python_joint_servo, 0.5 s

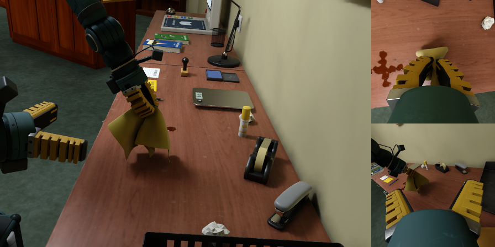R joints 17 29 -10 129 112 65 12, 545 -210 219, 78 62 -13, 61 -79 -8, 87. L joints -28 46 -21 102 136 -6 41, 653 45 149, 55 -12 -83, -22 -98 0, 5. Torso joints 100. Camera 711 -714 497, 4 89 -45, 100 0 8
right.servo_j([0.298, 0.512, -0.172, 2.254, 1.950, 1.142, 0.207])
right.gripper.move(0.087)
left.servo_j([-0.489, 0.807, -0.363, 1.780, 2.374, -0.101, 0.722])
left.gripper.move(0.005)
torso.move(0.100)

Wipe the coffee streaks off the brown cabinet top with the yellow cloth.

left.servo_j([-0.513, 0.910, -0.483, 1.795, 2.380, 0.040, 0.779])
left.gripper.move(0.006)
